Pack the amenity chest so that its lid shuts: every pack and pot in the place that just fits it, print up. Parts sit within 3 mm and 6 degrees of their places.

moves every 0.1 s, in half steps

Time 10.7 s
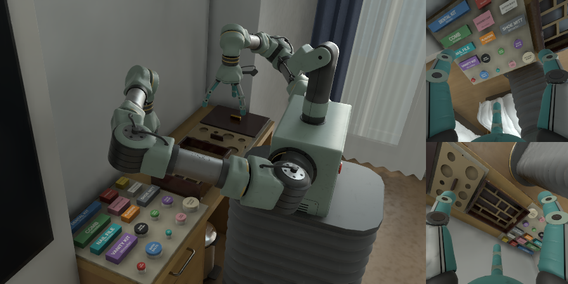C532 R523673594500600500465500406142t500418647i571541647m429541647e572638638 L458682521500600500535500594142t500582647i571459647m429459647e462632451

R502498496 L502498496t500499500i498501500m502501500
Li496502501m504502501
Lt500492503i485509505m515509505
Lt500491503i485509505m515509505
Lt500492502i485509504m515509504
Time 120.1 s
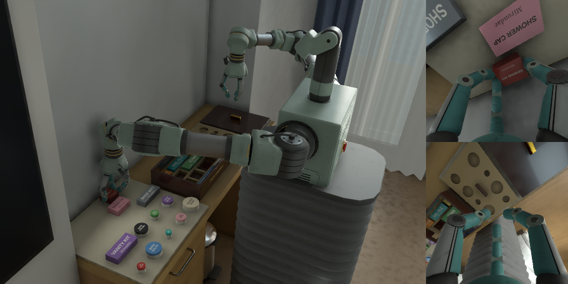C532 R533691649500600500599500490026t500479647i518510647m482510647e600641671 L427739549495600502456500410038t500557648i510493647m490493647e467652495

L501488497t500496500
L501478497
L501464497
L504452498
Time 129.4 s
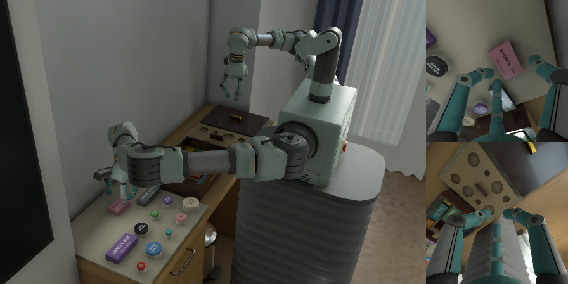C532 R533691649500600500599500490026t500479647i518510647m482510647e600641671 L440732530498600498410499544046t500565646i512493646m488494647e468656468

hold
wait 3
L501510497
L501520497501500497500
L501530497
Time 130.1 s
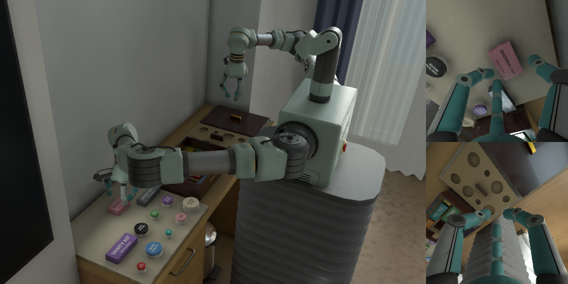C532 R533691649500600500599500490026t500479647i518510647m482510647e600641671 L440734530498600498410499544046t500565646i512493646m488494647e468657468

L502530499
L502526499
L502518499
hold
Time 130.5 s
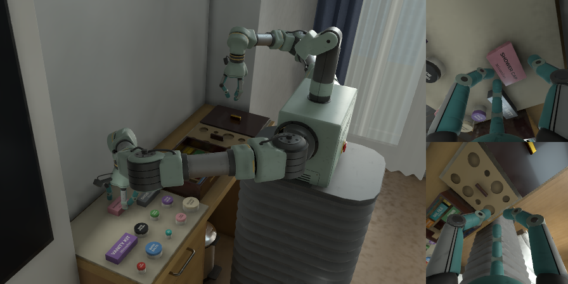C532 R533691649500600500599500490026t500479647i518510647m482510647e600641671 L439738530499600498410500544046t500565646i512493646m488494647e468660469

hold
hold
hold
Lt500495500i499500500m501500500
hold
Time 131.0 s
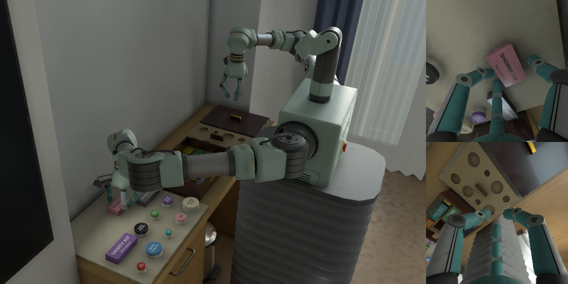C532 R533691649500600500599500490026t500479647i518510647m482510647e600641671 L439739530499600498410500544045t500565646i512493646m488494647e468661469

Lt500495500
Lt500495500i499501500m501501500
Lt500495500i499501500
Lt500495500
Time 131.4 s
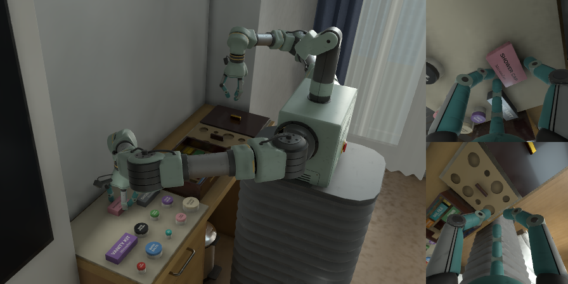C532 R533691649500600500599500490026t500479647i518510647m482510647e600641671 L439739530499600498410500544039t500558646i511494647m489494647e468661469

Lt500495500
Lt500495500
Lt500495500
Lt500495500
Lt500495500
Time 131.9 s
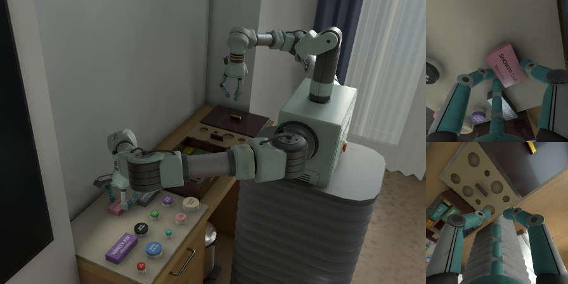C532 R533691649500600500599500490026t500479647i518510647m482510647e600641671 L439739530499600498410500544035t500552646i511494647m490494647e468661469

Li499500500
Li499501500
hold
L504496498i499502500m501502500
L504488498i500503500e498490505
L502478499
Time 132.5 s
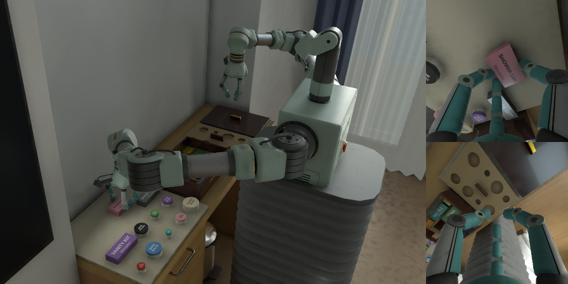C532 R533691649500600500599500490026t500479647i518510647m482510647e600641671 L440738530499600498410500543034t500551647i510494647m490494647e468660469

L501464497
L501452497
L501448497
L502448499
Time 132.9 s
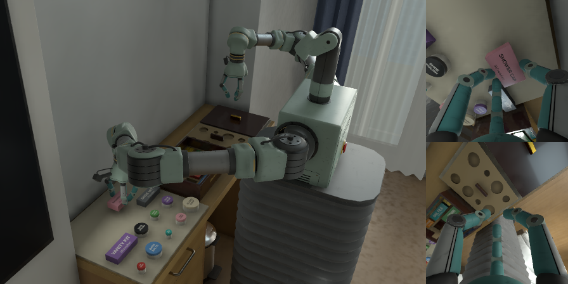C532 R533691649500600500599500490026t500479647i518510647m482510647e600641671 L439732530499600498410500544034t500551647i511494647m490494647e468656468

L502462499
hold
hold
hold
hold
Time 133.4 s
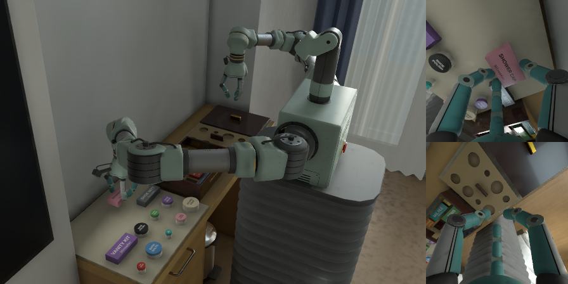C532 R533691649500600500599500490026t500479647i518510647m482510647e600641671 L440728530499600498410500544034t500551647i511494647m490494647e468654468

L514480506
L529464515
L552444528
L570434539499500498500
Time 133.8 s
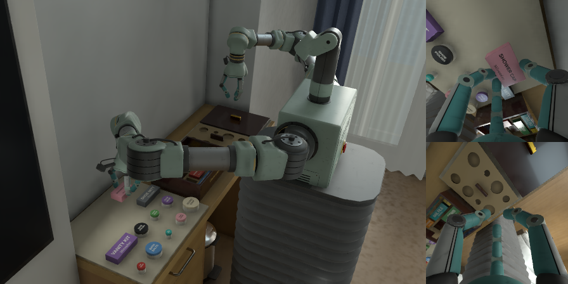C532 R533691649500600500599500490026t500479647i518510647m482510647e600641671 L444723533499600498410500543034t500551647i511494647m490494647e468651468

L590428552498500496500
L603428561
L613432568497500495500
L619440571497500493500
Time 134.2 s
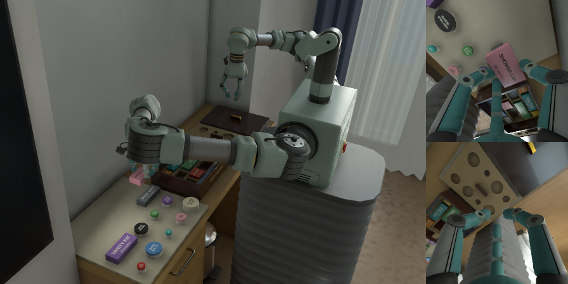C532 R533691649500600500599500490026t500479647i518510647m482510647e600641671 L459713542501600497410502543034t500551647i511494647m490494647e468642473

L623450571497500493500e504444582
L626462572497500493500e508448590
L627478574497500493500
L627498574497500493500
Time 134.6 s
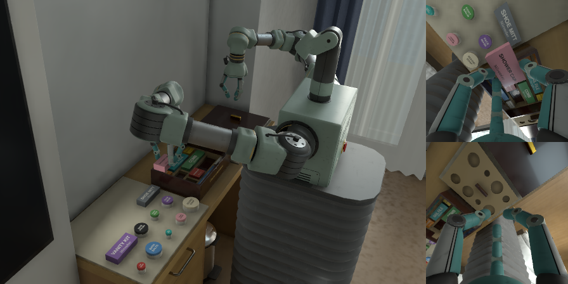C532 R533691649500600500599500490026t500479647i518510647m482510647e600641671 L478708554504600495410506543034t500551647i511494647m490494647e469634486

L617530568497500493500
L605562560498500492500
L577590545
L553604528
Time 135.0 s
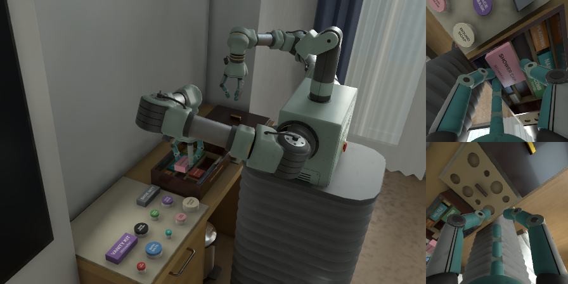C532 R533691649500600500599500490026t500479647i518510647m482510647e600641671 L494717563508599493410510543034t500551647i511494647m490494647e470637501

L528600513501500497500
L515588504
L507566501
L504544500
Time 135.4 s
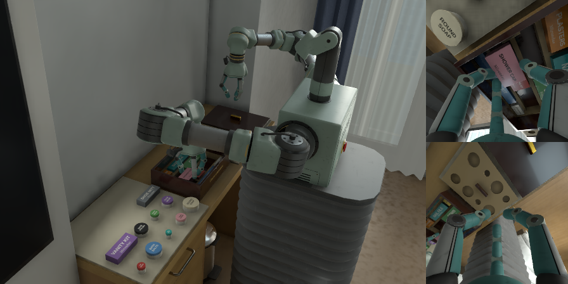C532 R533691649500600500599500490026t500479647i518510647m482510647e600641671 L496730565509599494410511543034t500551647i511494647m490494647e469648505

L504524498
L501510497
hold
hold
hold
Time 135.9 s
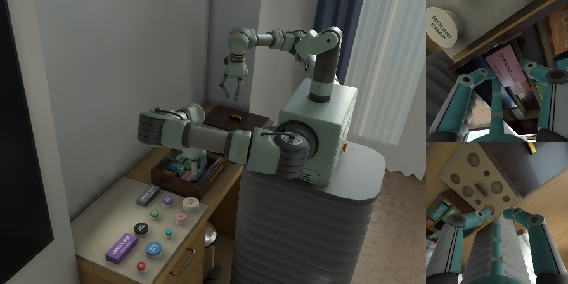C532 R533691649500600500599500490026t500479647i518510647m482510647e600641671 L496733565508599494410510543034t500551647i511494647m490494647e469651506

L500502496499498498500
L497506495497498495500
L497510493
L497510493
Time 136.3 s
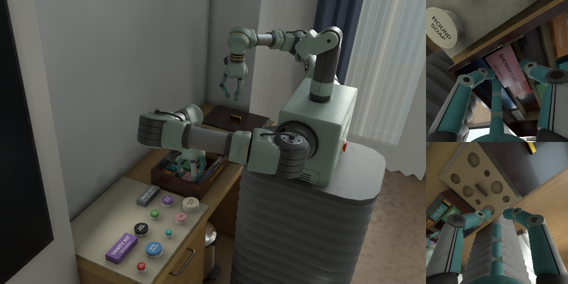C532 R533691649500600500599500490026t500479647i518510647m482510647e600641671 L496734564511599493410513542034t500551647i511494647m490494647e469652505

L499508494
L500506496
L501506497
L499506498
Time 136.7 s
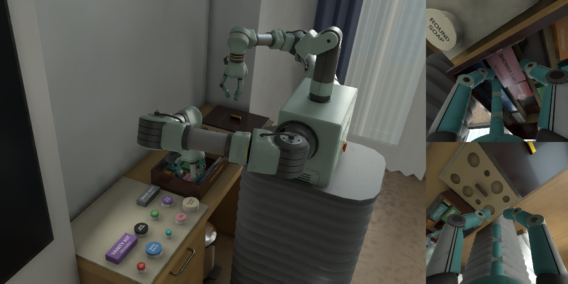C532 R533691649500600500599500490026t500479647i518510647m482510647e600641671 L495735564511599493410513542034t500551647i511494647m490494647e469653505

L501510497502500504500
L503514496503500507500
L505512496503500507500
hold
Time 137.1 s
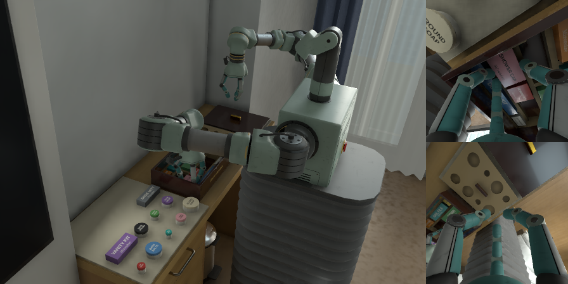C532 R533691649500600500599500490026t500479647i518510647m482510647e600641671 L495738564508599494410510542034t500551647i511494647m490494647e469654505

hold
hold
hold
Lt500504500i501499500m498500500
hold
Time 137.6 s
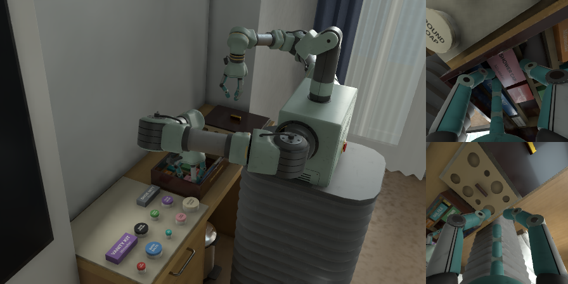C532 R533691649500600500599500490026t500479647i518510647m482510647e600641671 L496738564508600494410509543034t500552647i511494647m490494647e469654505

Lt500504500
Lt500504500i501499500m498500500
Lt500504500
Lm499499500
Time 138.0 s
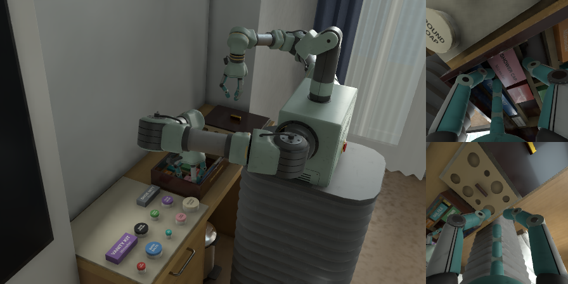C532 R533691649500600500599500490026t500479647i518510647m482510647e600641671 L496738564508600494410509543040t500557647i511494647m488494647e469654505

Li501499500
hold
hold
L501484497m501499500
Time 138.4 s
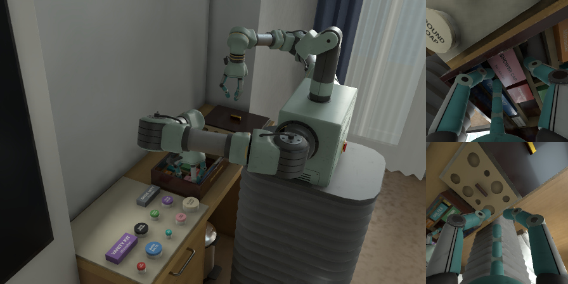C532 R533691649500600500599500490026t500479647i518510647m482510647e600641671 L496738564508600494410509543041t500558647i512493647m488494647e469654505

L498466496m501499499
L490444494
L478428486501500502500i499500500
L452424470504500503500m499500500
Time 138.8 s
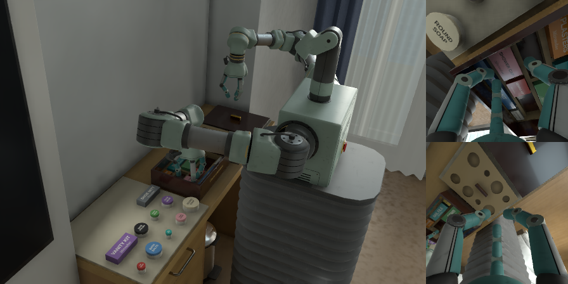C532 R533691649500600500599500490026t500479647i518510647m482510647e600641671 L494732563507600494410509543041t500558647i512493647m489493646e469649504

L424430453504500505500
L401450437505500506500
L387470428505502506500
L382494426505502506500
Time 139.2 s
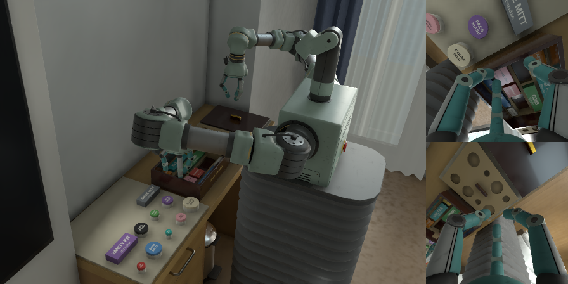C532 R533691649500600500599500490026t500479647i518510647m482510647e600641671 L481723556505600497410506543041t500558647i511493647m488493646e467644491

L385512427507502505500
L401530437505500506500
L421542447505500506500
L448544465
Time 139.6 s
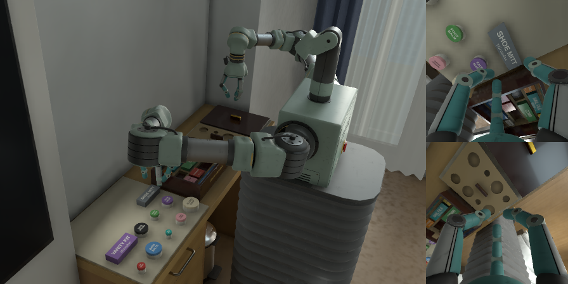C532 R533691649500600500599500490026t500479647i518510647m482510647e600641671 L465726546502600500410502544041t500558647i511493647m488493646e467649478

L472542478
L488528490
hold
hold
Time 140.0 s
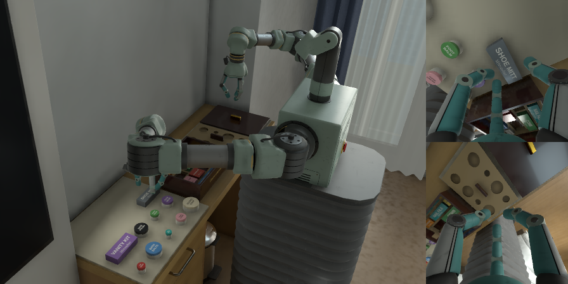C532 R533691649500600500599500490026t500479647i518510647m482510647e600641671 L461732544501600501410500544041t500558647i511493647m488493646e467654475

hold
L501500497
hold
L501500497
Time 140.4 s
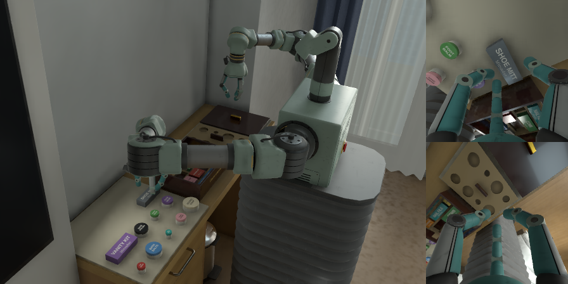C532 R533691649500600500599500490026t500479647i518510647m482510647e600641671 L461732544501600501410500544041t500558647i511493647m488493646e467654475

L501510497
L501522497
L501530497
L502530499
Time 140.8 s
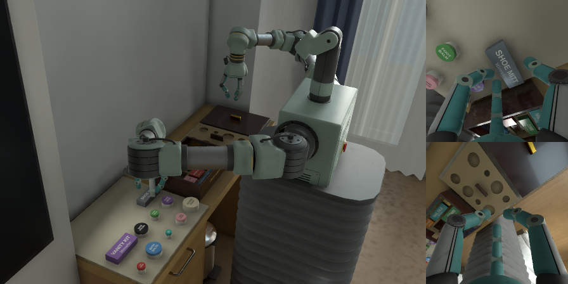C532 R533691649500600500599500490026t500479647i518510647m482510647e600641671 L461735544501600501410500544041t500558647i511493647m488493646e467656476

L502524499
L502518499
hold
hold
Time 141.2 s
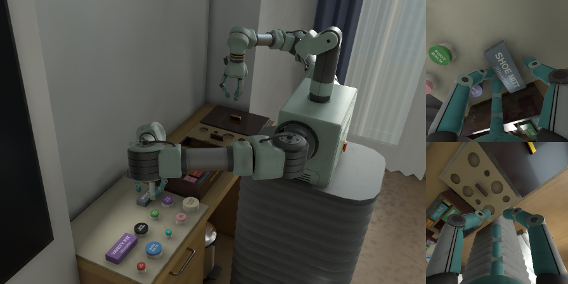C532 R533691649500600500599500490026t500479647i518510647m482510647e600641671 L461739544501600501410500544041t500558647i511493647m488493646e467658476

hold
hold
Lt500495500i499501499m501501500
hold
Lt500495500i499501500
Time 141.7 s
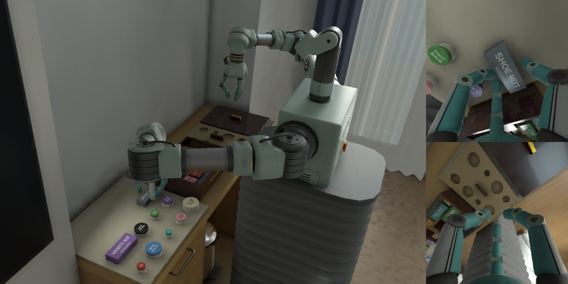C532 R533691649500600500599500490026t500479647i518510647m482510647e600641671 L461739544501600501410500544037t500554647i511494646m489493646e467658476

Lt500495500m501501500
Lt500495500m501501500
Lt500495500
Lt500495500
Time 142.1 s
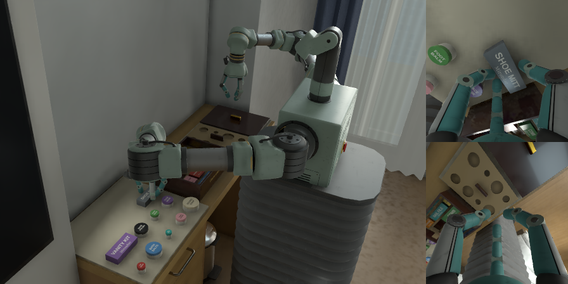C532 R533691649500600500599500490026t500479647i518510647m482510647e600641671 L461739544501600501410500544032t500549647i510494647m490494646e467658476

Lt500496500
Lt500496500
Lt500496500
Lt500496500
Lt500496500
hold
Lt500497499i500501499m501501500
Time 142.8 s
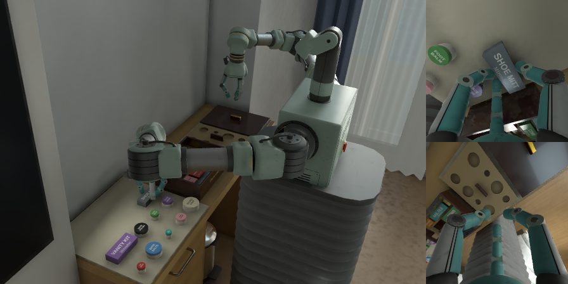C532 R533691649500600500599500490026t500479647i518510647m482510647e600641671 L461739544501600501410500544029t500543647i510493647m490494646e467658476

L501496497i500502499
L501488497m500502500
L501478497t500497500
L501464497i499502500
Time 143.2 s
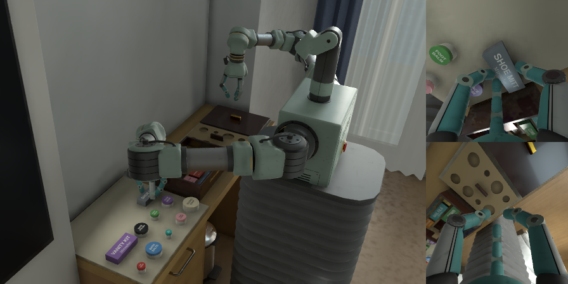C532 R533691649500600500599500490026t500479647i518510647m482510647e600641671 L461738544501600501410500544029t500543646i511494647m490494647e467658476

L501454497
L501446497e500464500
L501448497e501464497
L501462497e500472504
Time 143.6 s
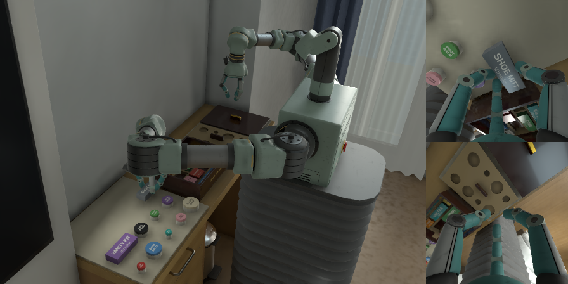C532 R533691649500600500599500490026t500479647i518510647m482510647e600641671 L461731544500600501410500544029t500543647i510494647m490494647e467653475

hold
L502488499
hold
hold
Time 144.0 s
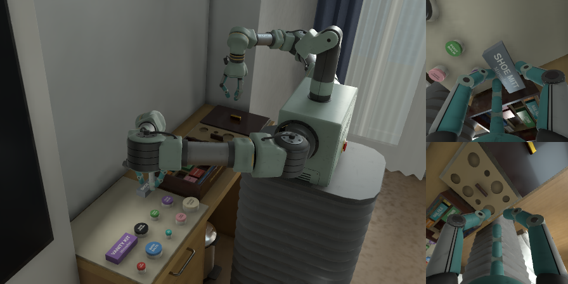C532 R533691649500600500599500490026t500479647i518510647m482510647e600640671 L461728544501600501410500544029t500543647i510494647m490494647e467650475

hold
L511480508
L520460519
L532432534
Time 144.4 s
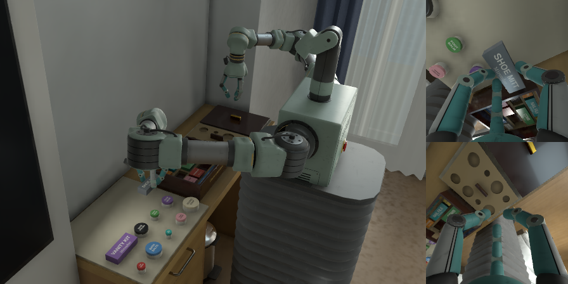C532 R533691649500600500599500490026t500479647i518510647m482510647e600640671 L462725545501600501410500544029t500543647i510494647m490494647e467649476

L542414546499500498500
L554402561498500496500
L565400575497500493500
L577418590496500491500
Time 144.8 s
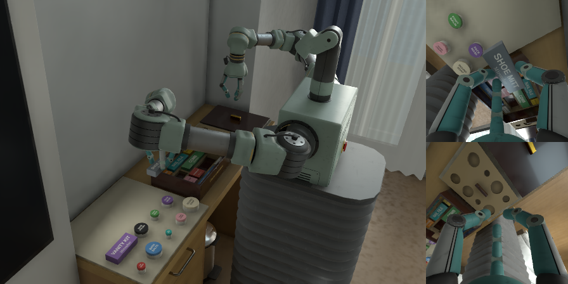C532 R533691649500600500599500490026t500479647i518510647m482510647e600640671 L470711555503600500410502544029t500543647i510494647m490494647e468639484

L583448598496500491500
L578506591496500491500
L566558577496500491500
L545598552
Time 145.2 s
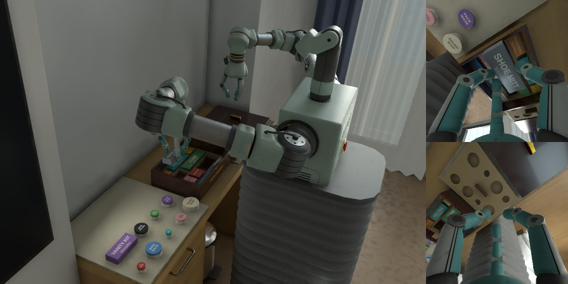C532 R533691649500600500599500490026t500479647i518510647m482510647e600640671 L482712569507600497410508544029t500543647i510494647m490494647e470636500

L528614531e501582553
L515608513
L508592503
L506566499
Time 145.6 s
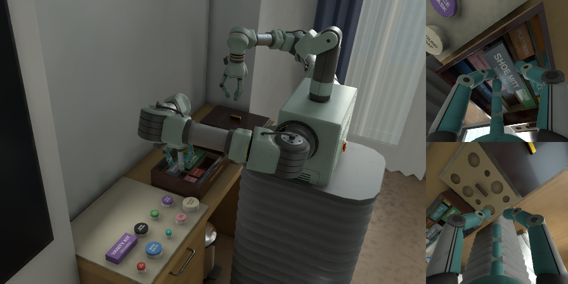C532 R533691649500600500599500490026t500479647i518510647m482510647e600641671 L484728572509600496410509543029t500543647i510494647m490494647e470648507

L504544498
L501524497
L501512497
hold
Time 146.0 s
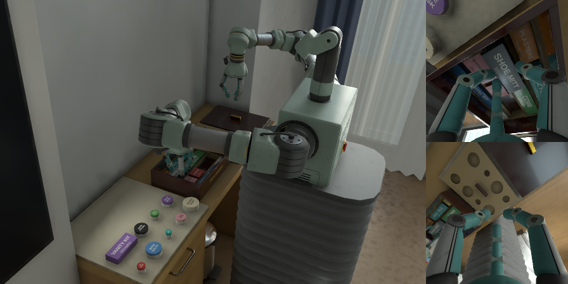C532 R533691649500600500599500490026t500479647i518510647m482510647e600641671 L484733572508600497410509543029t500543647i510494647m490494647e470652507

hold
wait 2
L500502496503500496500
L497506493504500494500
L496508491
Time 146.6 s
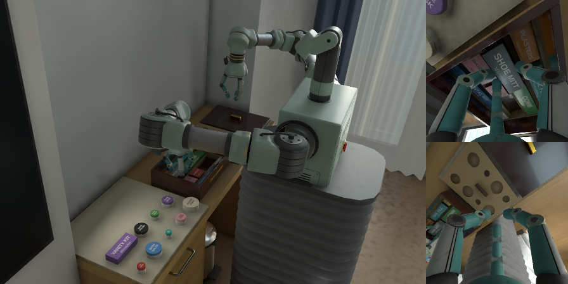C532 R533691649500600500599500490026t500479647i518510647m482510647e600641671 L484734572510600497411510544029t500543647i510494647m490494647e470653507

L496508491
L497508495
hold
L501506497
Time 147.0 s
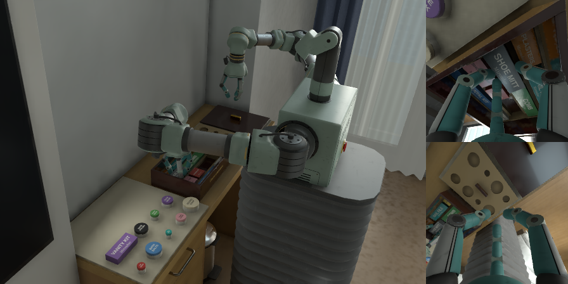C532 R533691649500600500599500490026t500479647i518510647m482510647e600641671 L483735571511599498411511543029t500543647i510494647m490494647e469655505

L503504496501502502500
L506506495506500513500
L510508493511500523500
L508506494511500523500
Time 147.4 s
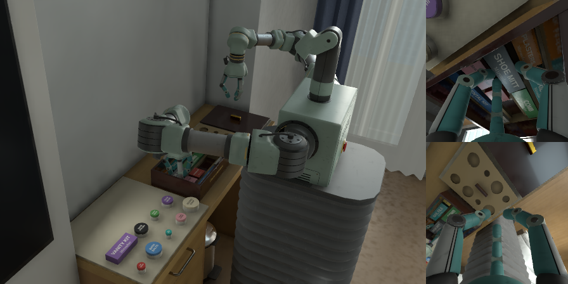C532 R533691649500600500599500490026t500479647i518510647m482510647e600641671 L484737571507600500410506544029t500543647i510494647m490494647e469655505

hold
hold
Li500501500m500500499
hold
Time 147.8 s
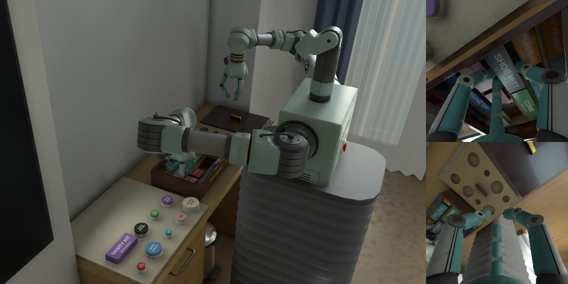C532 R533691649500600500599500490026t500479647i518510647m482510647e600641671 L484737571500600503410498544028t500543647i510494647m490494647e469655504

hold
L503498496t500504500i501499500m498500500
Lm497500501
Lt500504500i501500500m497500501
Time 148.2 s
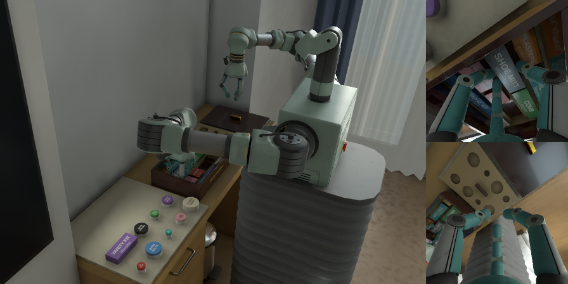C532 R533691649500600500599500490026t500479647i518510647m482510647e600641671 L484737571500600503410498544031t500546647i510494647m489494646e469655504

Lt500504500m499500501
Lt500504500
Lm501499500
Lt500504500m501498500
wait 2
L501484497t500509500m501497500
L499468494m501496500
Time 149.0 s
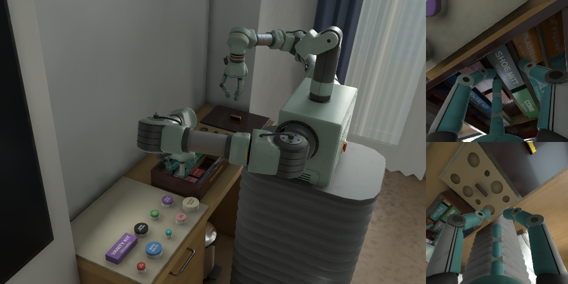C532 R533691649500600500599500490026t500479647i518510647m482510647e600641671 L484736571500600503410498544036t500552647i511494647m489492647e469655504

L495446485t500509500m500497500
L489432468t500506500m499501500
L479430439t500502500
L470434410
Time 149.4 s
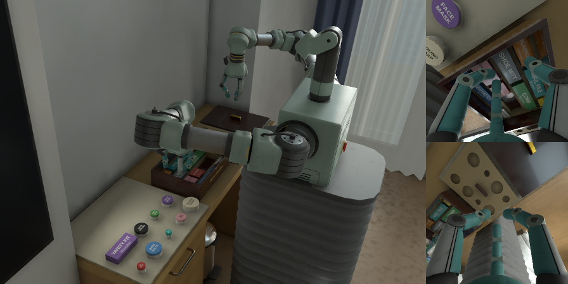C532 R533691649500600500599500490026t500479647i518510647m482510647e600641671 L482727566500600504410498544041t500559647i511494647m488492647e468648499

L461448388m500501500
L455462375
L452476368
L451486366
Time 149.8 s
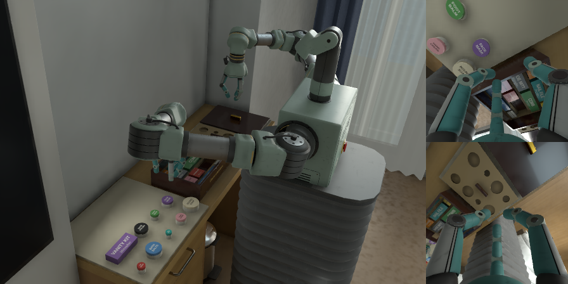C532 R533691649500600500599500490026t500479647i518510647m482510647e600641671 L475721547500600504410498544040t500558647i511494647m488493647e467644480

L450494364
L450500364497500499500e523506373
L450504364
L452508363
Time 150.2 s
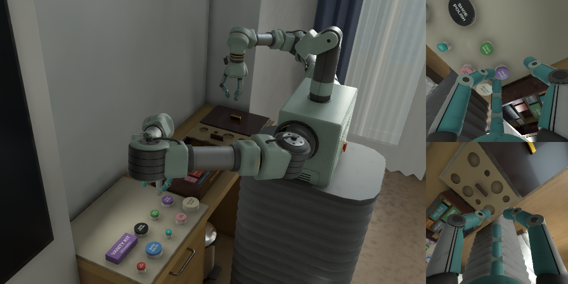C532 R533691649500600500599500490026t500479647i518510647m482510647e600641671 L467722527500600503410499544040t500558647i511494647m488493647e470645459

L453512365
L453516365499498498500
L451518366
L451520366
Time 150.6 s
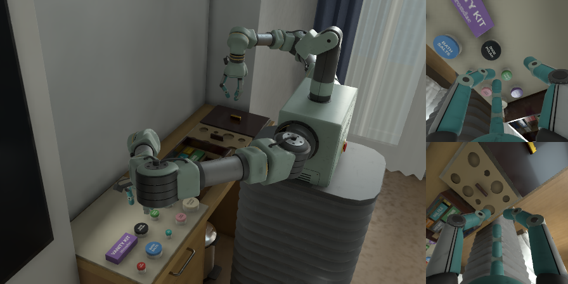C532 R533691649500600500599500490026t500479647i518510647m482510647e600641671 L459724506501600503410500544040t500558647i511494647m488493647e477648441

L452522370
L454524373498500501500
L459526389
L465526404
